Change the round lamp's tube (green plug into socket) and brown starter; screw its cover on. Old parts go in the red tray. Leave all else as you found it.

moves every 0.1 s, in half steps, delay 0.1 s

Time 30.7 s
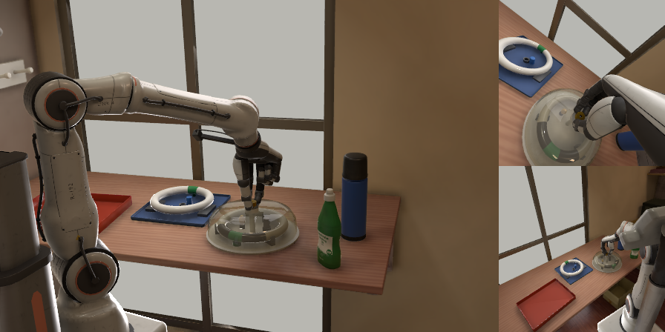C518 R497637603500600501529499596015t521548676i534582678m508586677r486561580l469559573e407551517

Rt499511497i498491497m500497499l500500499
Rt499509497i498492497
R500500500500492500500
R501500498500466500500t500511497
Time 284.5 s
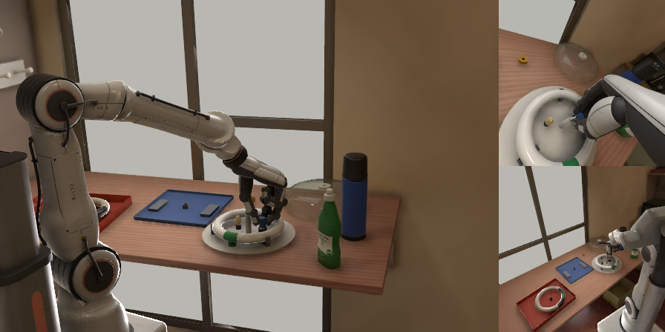C518 R504649600500600501590500544006t521551676i534578678m509581678r486561580l469559573e405551514

Rt500499500i499500500m500501500
R499500497500498500500i500501500
R498500499500496500500t500498500i500501500m500501500
R498500499499484502500t500498500i500502500m500502500
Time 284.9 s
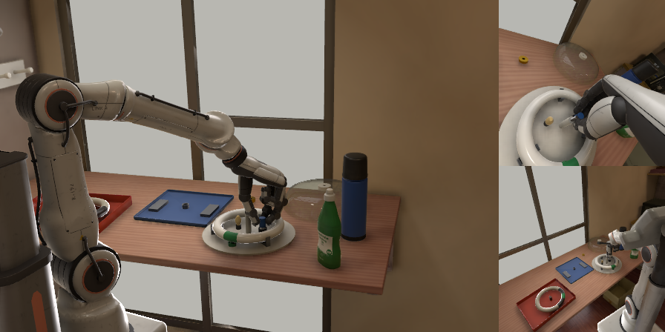C518 R504649600500600501589499545010t521549676i534580678m509583678r486561580l469559573e405551514

R499500497499468502500
R501500498502462501500t500499500i500502499
R500500500502462501500t500501500m500501500
R500500500502462501500
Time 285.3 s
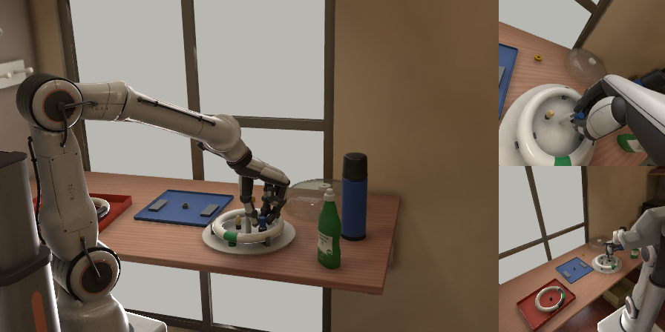C518 R504649600500600500575500566014t521548676i534582678m509584678r486561580l469559573e405551515

R500498500502460501500
R501498498502460501500
R501498498502460501500
R500498500502456501500
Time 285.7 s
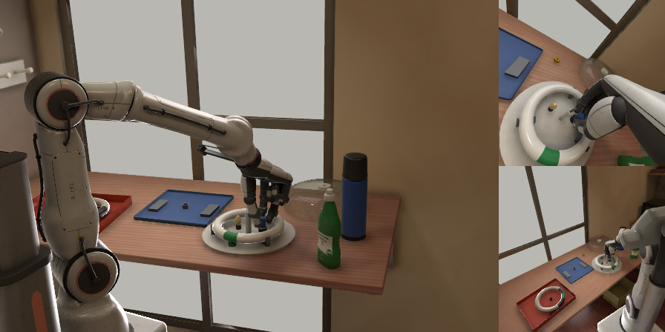C518 R504649600500600500552500585013t521549676i534582677m509585678r486561580l469559573e408551517

R500498500502450501500i500502501r500499502l500499502
R503498499502442501500i500503501r500497503
R503498499501436503500i500502500r501498503l500499502
R503500499499428502500r500500502l501500502
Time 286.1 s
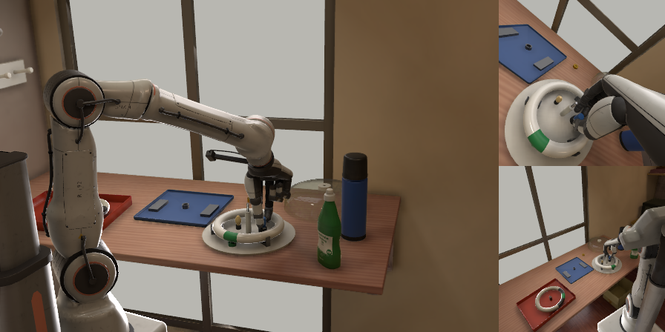C518 R504649600501600500513500599015t521548676i534584678m509585678r486559583l469558575e417552522

R503500499499432502500l501499502
R501500498501460503500
hold
hold
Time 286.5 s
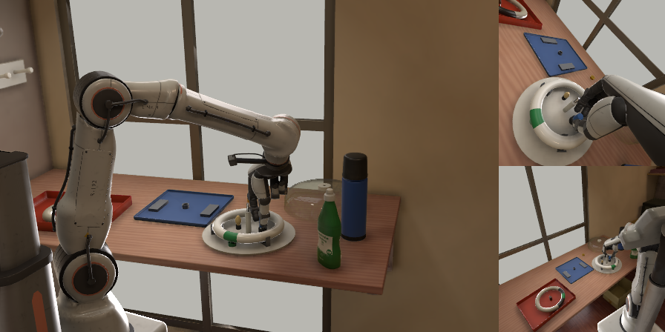C518 R505649600501600501481499598015t521548676i534584678m509585678r486560584l469557576e426553526

hold
hold
Rt499500500i500499500m500498500r500498510l501498508
Rt500499500i500496500m500495500
R500498500500502500500m500495500
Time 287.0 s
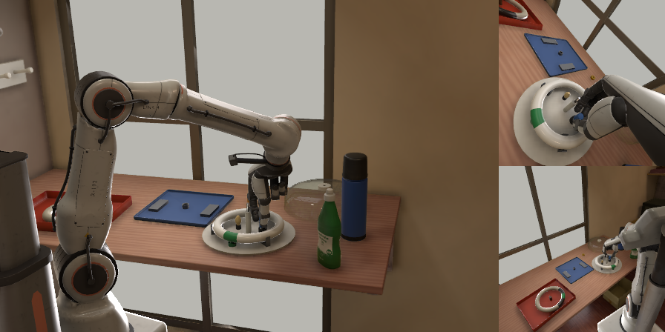C518 R505649600500600500481500598014t521548676i534583678m509583678r486558592l470555583e427553526

Ri499496500m500495500
R498500499500502500500i499496500m500500499
R499500497498508499500i500496500m500501499
R499500497498536499500i500496500
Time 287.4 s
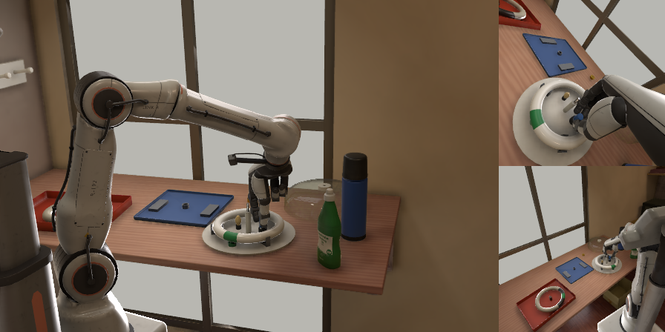C518 R505649600500600500485500599012t521547676i534579678m509581678r486558594l470555584e426553526

R498500499500564500500t501504499i500499499m500497499
R496500498501568498500t501511497i498496498m499493498r499500497l500501497
R496500498499562497500t502518495i498493497m499490497r499500496l501500496
R498500499499558497500t502518495i498492497m499490496r500500496l501501496
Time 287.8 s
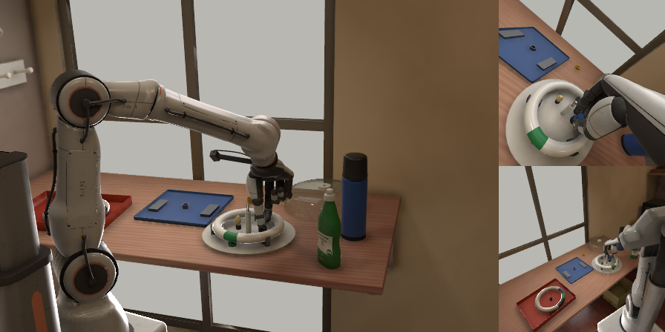C518 R504649600499600500531500595008t521550676i533578677m509580678r486558591l470556582e414551521

R498500499499550497500i498491497r500500496l501501496
R496500498499544497500m499490496r500501496l501501496
R499500497499540497500r500501496
R499502497499540497500t501516495r500501496l500501497
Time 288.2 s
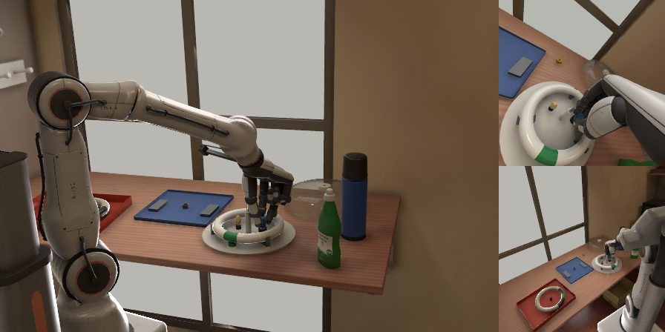C518 R504649600499600500561500579006t522551676i533577678m508580678r486558586l470557577e407551517

R498502499499540497500
R499502497498540499500r500501496l500501497
R499502497498538499500
R499502497498538499500m500490495r499501497l500501498
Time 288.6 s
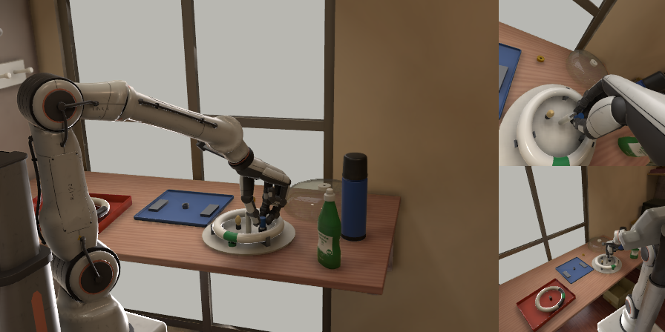C518 R504649600500600501582500558006t522551676i533577678m508580678r486559582l470558574e405551514

R499502497498534499500
R499500497498520499500t500516494r499502498l500501499
hold
R499500497498502499500
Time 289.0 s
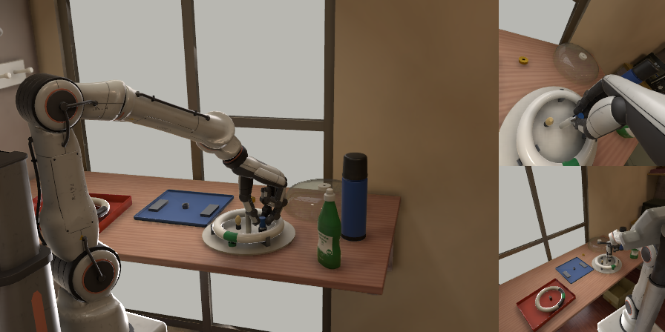C518 R504649600500600501590499544006t522551676i533577678m508580678r485560580l469559572e405551514

hold
hold
Rt500511497i499494498m500493497
R499500497499498502500t500503499i500498499m500498499
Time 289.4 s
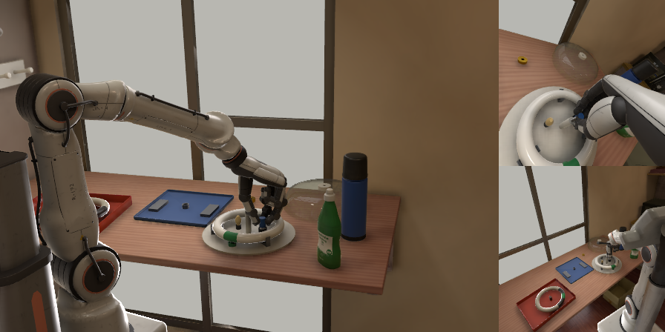C518 R504649600501600501590499543007t522551676i533577678m509580678r485561580l469559572e405551514

Rt500499500i500501500m500501500
R499500497500496500500t500499500i500502500m500501500
R497500497500482500500t500498500i499502500m500502500
R499500497499468502500t500498500
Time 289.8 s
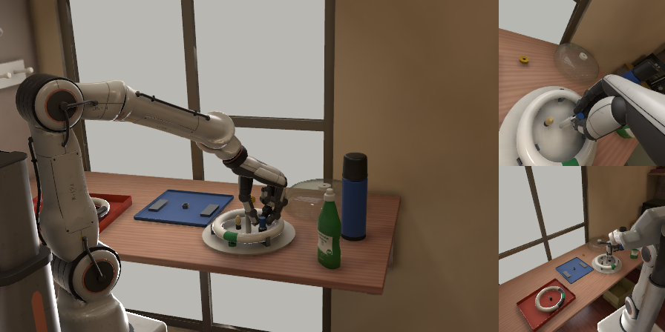C518 R504649600500600501587499549011t522549676i534580678m509582678r485561580l469559572e404551514

R500500500499462502500t500499500i499501500
R500500500500462500500t500501500m500501500
R499500497502462501500t500502500
R499500497502460501500
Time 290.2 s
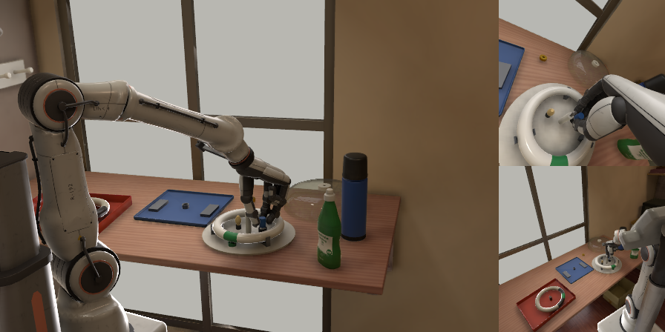C518 R504649600500600499570500571013t522549676i533582678m509584678r485561580l469559572e405551515

R500498500502458501500i500499499r501500500l499500500
R500498500502460501500m500500499
R500498500501458503500
R500498500501450503500i501499500
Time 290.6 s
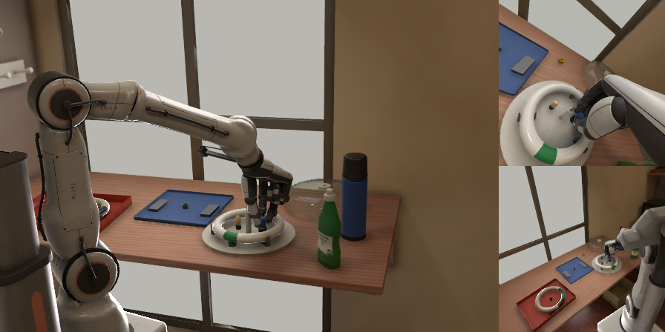C518 R504649600501600499545500589012t522549676i533581677m509584677r486561580l468559572e409551518

R502498501504442502500r499500500l501500500
R503498499504434502500
R503498499501426503500
R503498499501434503500i499500500
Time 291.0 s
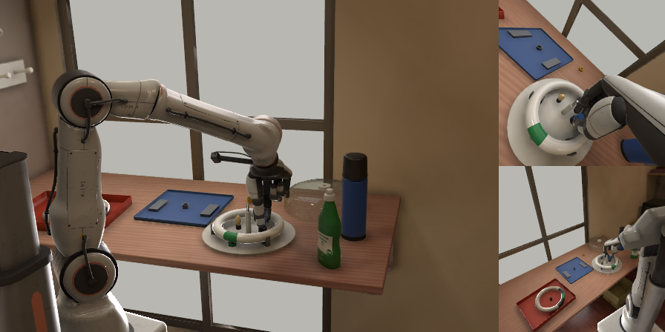C518 R504649600501600500497500600012t522549676i534580677m509584677r486561580l468559572e421552524

R502498501501464503500t499501499m500500501
hold
Rt499502499
R500498500499500502500t499503499
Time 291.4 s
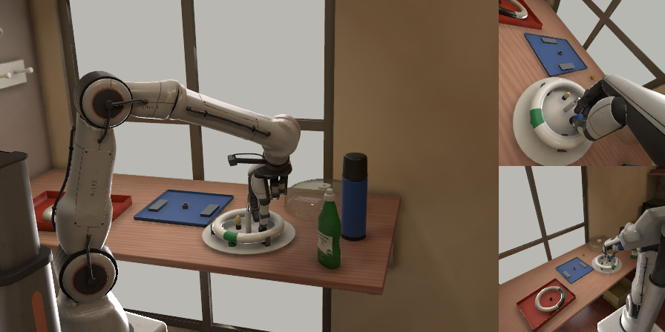C518 R505649600501600500482500598013t522548676i533581677m509584678r486561580l468559572e426553526

hold
hold
Rt499498501i501497501m500495500r500497514l502496512
hold
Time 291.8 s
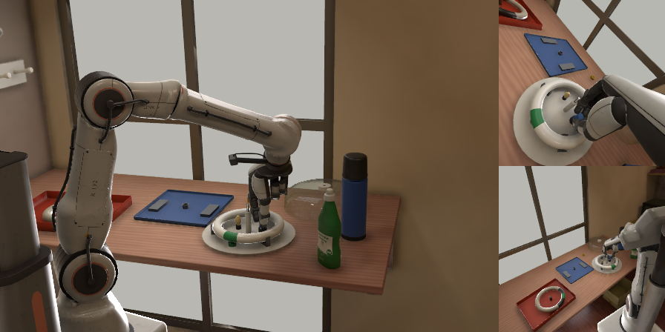C518 R505649600500600500481500598012t522548676i533580678m509583678r486559583l469558575e427553526

R500500500500502500500t499498501i500495500m500495500r500498511
R499500497t500501500m500499499
R499500497t501508498i499496498m500497498r500500499l501501499
R499500497500508500500t501515496i498493497m500494497r500500496l501501497
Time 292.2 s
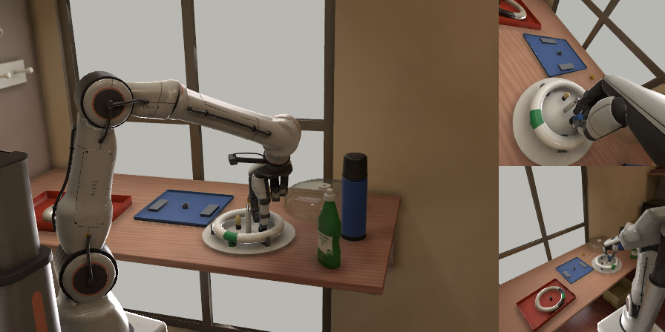C518 R505649600500600500482500598010t521547676i534577678m509580678r486557593l470555584e427553526

R499500497500536500500t502520494i498490496m500491496r500500496l501501496
R498500499498564499500t502518494r500500496l501501496
R496500498499570497500t502518494i498490496m499490495r500500496l501501496
R496500498499562497500m499490496r500501496
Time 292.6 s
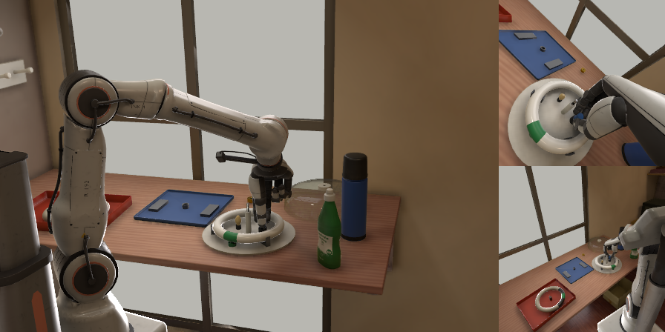C518 R505649600499600500520500598007t521550676i534577678m509579678r486557588l470557579e417552522

R496500498499556497500r500501496l500501497
R496500498499550497500r500501496l500501497
R496502498499544497500
R496502498499542497500r500501496l500501497
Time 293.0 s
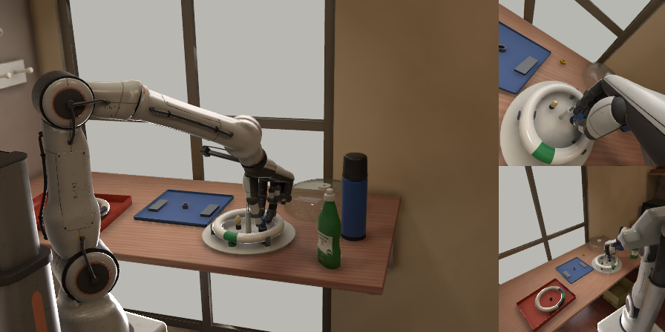C518 R505649600500600500555500583006t521550676i534576678m509579678r486558583l470558575e408551518

R496502498498540499500
R496502498498540499500
R496502498498538499500t502517495r499502498l500501499
R496502498498538499500
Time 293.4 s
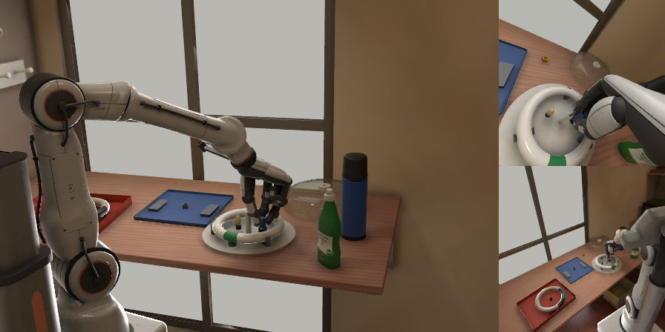C518 R504649600500600501577500564006t521550676i534577678m509579678r486559580l469559573e405551515

R496502498498538499500
R496502498498534499500
R496502498498522499500
hold
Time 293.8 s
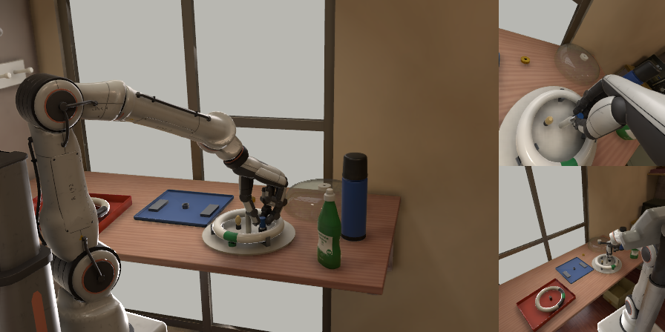C518 R504649600500600501590499544006t521550676i534577678m509579678r486560579l469560572e405551514

hold
R500498500500500500500
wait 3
R498500499
Rt501510497i499495498m500494497
Rt500501500i500499500m500499500
R497502497497498501500t500499500i500501500m500501500
Rt500498500i500502500m500501500
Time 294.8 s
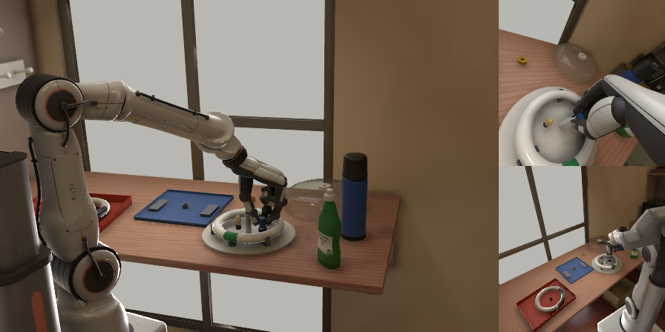C518 R504649600501600501590499543008t521549676i535577678m509580678r486560579l469560572e405551514

R496502498499492502500t500498500m500502500
R498502499501476503500t500497500i499502500m500502500r501500500l499500500
R499502497502466501500t500499500m500502500
R499500497500462500500t500501500
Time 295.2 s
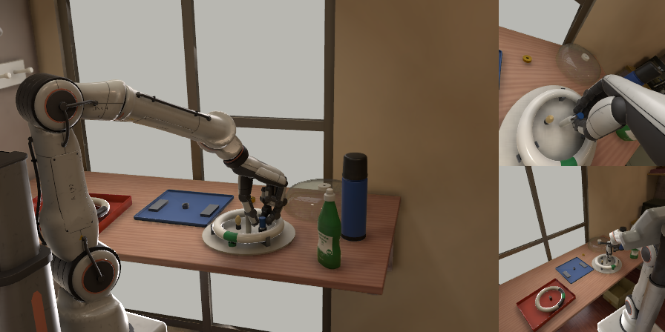C518 R504649600500600500584500554014t521547676i534580678m509583678r486560579l468560572e405551514

R498500499500462500500i500501499m500501499
R500500500502460501500r499500500l501500500
R501498498502460501500
R501498498502460501500
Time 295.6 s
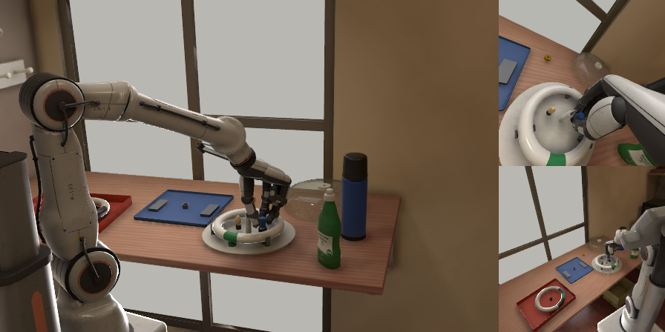C518 R504649600500600500565500576014t521548676i534582677m509584677r486560580l468560572e406551516

R500498500502460501500i500499500
R500498500502454501500
R500498500502446501500m500500501
R503498499501440503500
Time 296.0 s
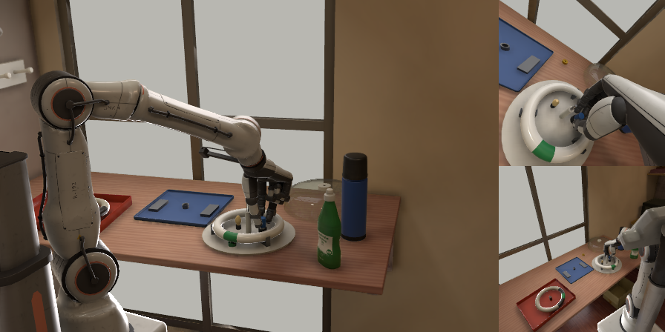C518 R504649600501600500537500593013t521548676i534581677m509584677r486560580l468560572e412551520

R503498499501432503500i500501501r500500501l501500501
R503500499501424503500l501499501
R501500498501442503500i500501500
R501500498499476502500
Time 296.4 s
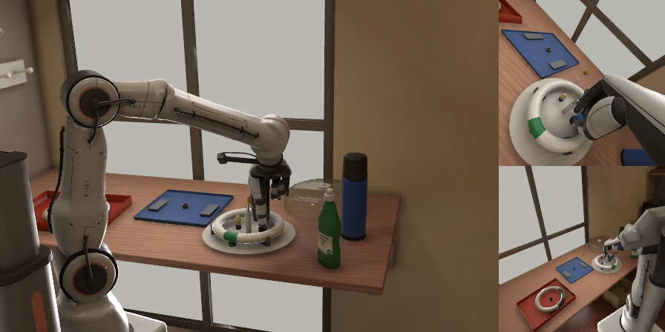C518 R505649600501600501487499599014t522547676i534582678m509584678r486560581l469559573e426553526

hold
hold
Rt499501499
hold
Rt499500500i500497500m500495499r500497513l501496512
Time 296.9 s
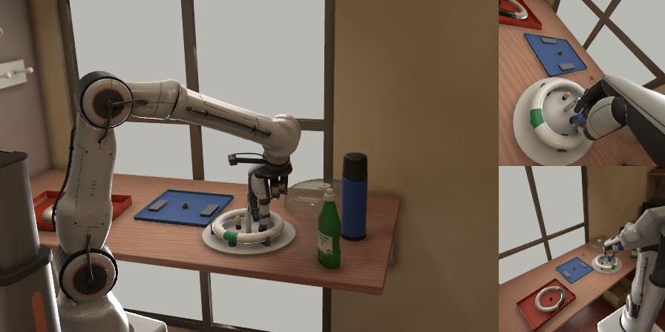C518 R505649600500600500482500598014t521548676i534582678m509584678r486560581l469559573e427553526

Rt500499501m500494500
Rt500498501i500496501m500495500l501498509
Ri500496500m500500499
R499500497500502500500i500495500m500501499
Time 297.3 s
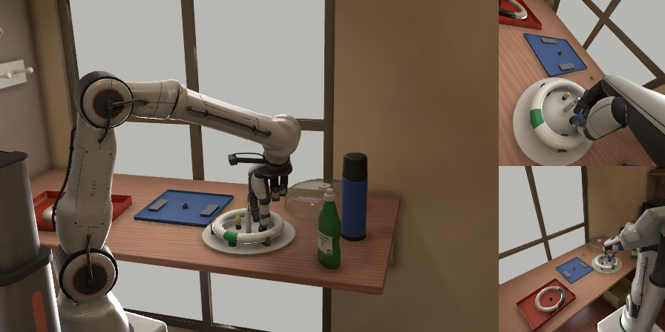C518 R505649600500600500482500598012t521546677i534578678m509580678r486557593l470555585e427553526

Rt501506499i499497499m500496499
R499500497500512500500t502514497i498495498m500492498r500501497l501501497
R498500499500542500500t502520494i497492496m499489496r500500496l501501496
R498500499498566499500t502519494i498491496m499489495r500500496
